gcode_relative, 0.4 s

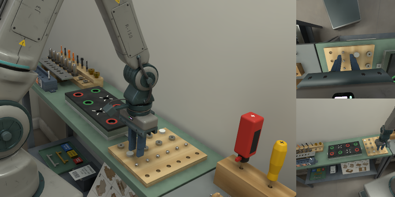R 401 -71 68, 0 1 -100, 20 98 1, 26. Base. Camera -146 -526 552, 72 56 -42, 64 -77 6

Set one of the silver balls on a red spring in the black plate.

G91 G1 X-4.1 Y-7.8 Z-14.7 A0.2 B-0.1 C-1.5 S26.1
